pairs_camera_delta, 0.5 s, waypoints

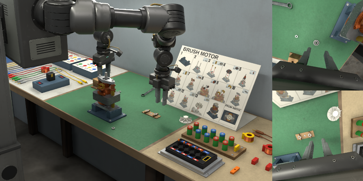R 111 48 1669, -1 92 40, 72 28 -63, 27. L -157 -69 1850, -2 92 40, -59 32 -74, 45. Base. Camera 1678, 1 -92 -40

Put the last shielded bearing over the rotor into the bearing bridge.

R: position x=+0 y=+0 z=+0 | L: position x=-1 y=+95 z=+50 rotation rx=-0.1 ry=-0.1 rz=-0.2 | base forward=+0 left=+0 turn_left=+0.0
